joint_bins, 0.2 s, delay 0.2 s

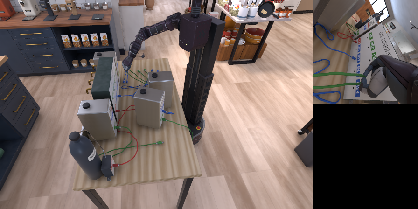R joints 52 46 -62 108 36 -62 21, 551 -142 1063, 23 -18 -95, 82 56 9, 0, tips 14 26 91, 16 41 92, 6 37 54, -8 36 48, -19 35 43. Torso joints 832. Base. Camera 940 941 1830, -36 -60 -71, -85 52 0

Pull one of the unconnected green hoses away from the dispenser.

137 139 134 146 146 125 117 0 128 128 128 128 128 128 128 128 128 128 128 128 128 128 128 128 128 128 128
